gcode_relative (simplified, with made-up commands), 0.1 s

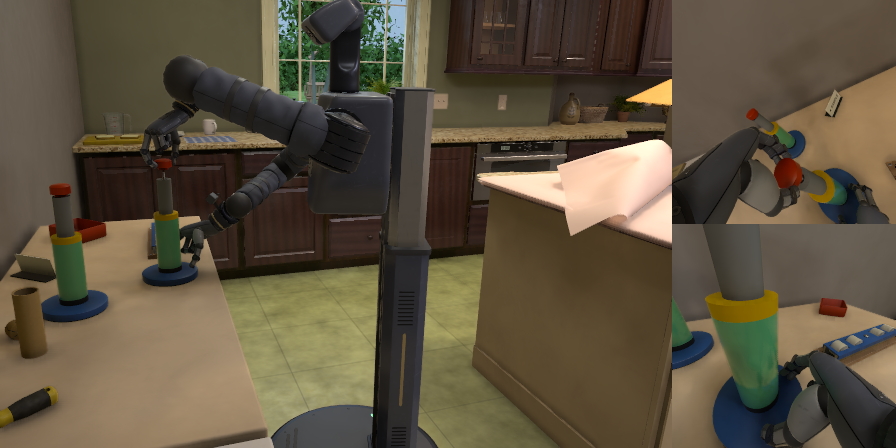R 487 -123 37, 31 50 -81, 89 -45 6, 72, tips 17 3 124, 24 90 125, 7 90 125, -9 40 66, -21 39 59. L 507 -89 318, 0 0 -100, -82 -57 0, 34, tips 15 -22 124, 24 -71 126, 6 -71 125, -10 -43 56, -22 -42 51. Base. Camera 109 1299 546, -4 -96 -27, -100 3 2

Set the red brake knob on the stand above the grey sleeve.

T1 G91 G1 X0.0 Y0.0 Z0.0 A0.0 B0.0 C0.0 S70.2
T2 G91 G1 X0.2 Y0.1 Z-2.8 A0.0 B0.0 C0.0 S19.7
